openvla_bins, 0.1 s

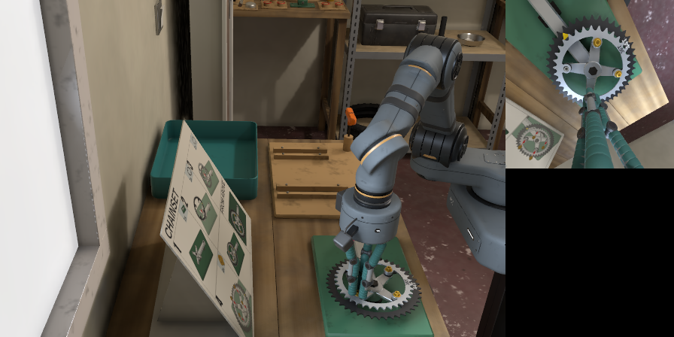R 199 225 1086, -2 87 49, 100 -2 8, 7. Base. Camera 799, 2 -87 -49

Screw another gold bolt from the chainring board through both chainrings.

128 128 128 127 162 147 1 128 128 128
